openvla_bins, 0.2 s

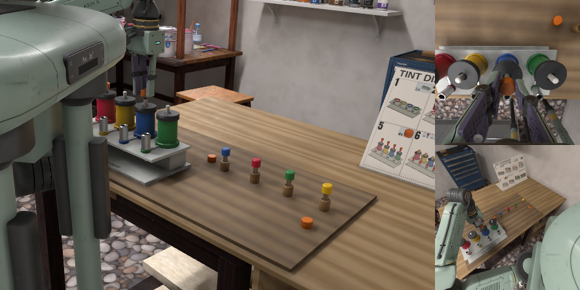R -183 -144 1154, -6 93 36, 77 28 -58, 22. Base. Camera 498, 6 -93 -36

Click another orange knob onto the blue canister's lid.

128 135 131 128 128 128 26 128 128 128
